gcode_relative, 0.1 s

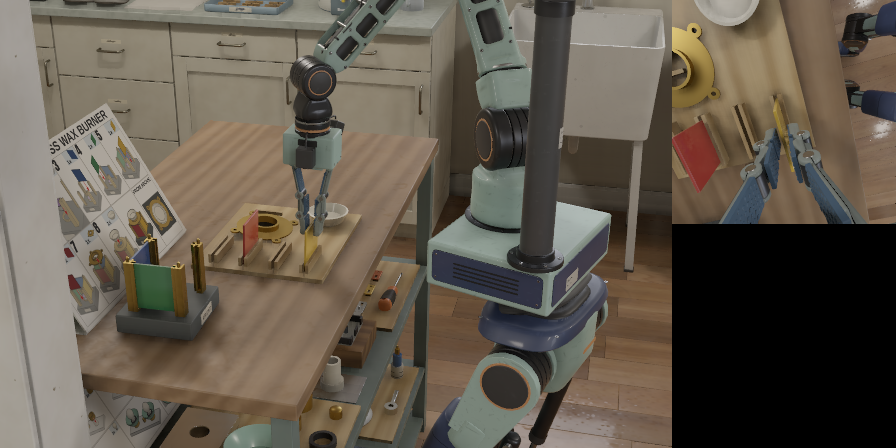R 373 111 92, 3 1 -100, -95 -31 -3, 13. Base. Camera -626 1504 882, 51 -75 -42, -83 -56 -1

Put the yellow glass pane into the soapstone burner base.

G91 G1 X0.0 Y0.2 Z-0.3 A0.0 B0.0 C0.0 S0.0
